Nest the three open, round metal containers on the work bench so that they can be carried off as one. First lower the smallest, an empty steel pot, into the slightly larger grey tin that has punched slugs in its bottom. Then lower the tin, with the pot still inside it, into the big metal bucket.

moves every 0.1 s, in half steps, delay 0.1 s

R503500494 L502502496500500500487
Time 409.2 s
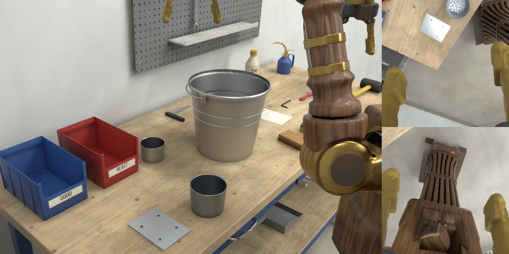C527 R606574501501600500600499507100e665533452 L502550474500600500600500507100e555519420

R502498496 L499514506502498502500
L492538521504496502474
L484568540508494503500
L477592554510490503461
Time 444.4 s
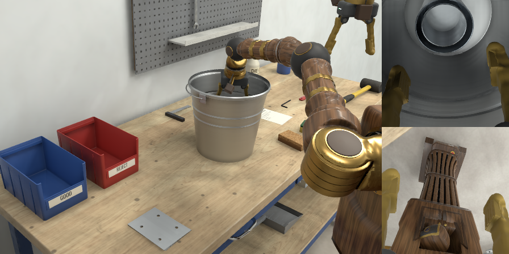C527 R606573501501600500600499507100e665533451 L538637555500598521400500501092e575571474

L504378453
L504380453
L504382453
L504394455
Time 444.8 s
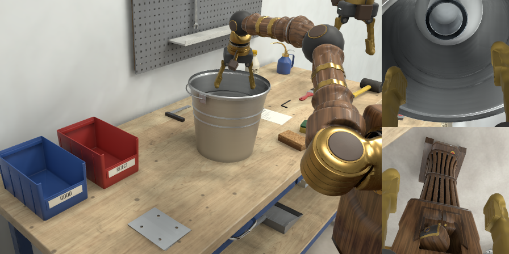C527 R606573501501600500600499507100e665533451 L539616550500598521400500501100e580559469

L506406459
L507424465
L506440473
L504464482
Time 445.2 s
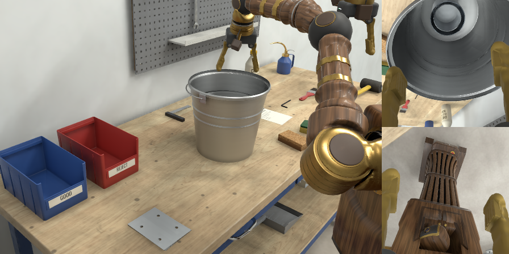C527 R606573501501600500600499507100e665533451 L539599543500598521400500500100e581551464

hold
hold
hold
hold
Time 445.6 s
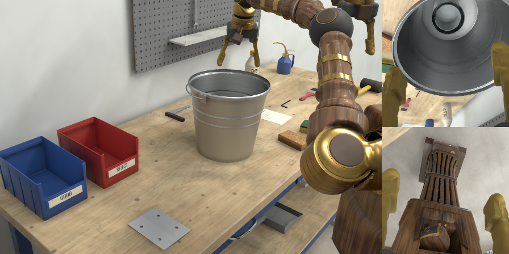C527 R606573501501600500600499507100e665533451 L539595542500598521400500500100e580549462

hold
hold
hold
hold
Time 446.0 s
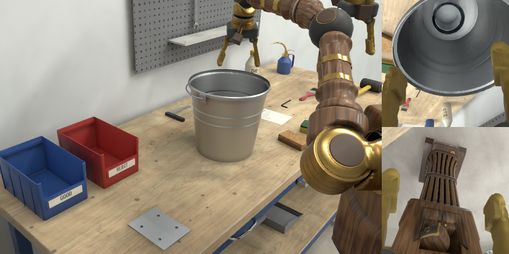C527 R606573501501600500600499507100e665533451 L540595542500598520400500500100e580549462

hold
hold
hold
hold
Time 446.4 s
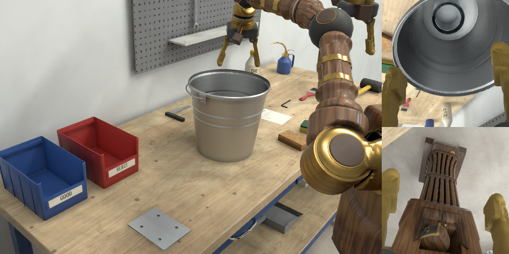C527 R606573501501600500600499507100e665533451 L539595542500598520400500500100e580549462

done
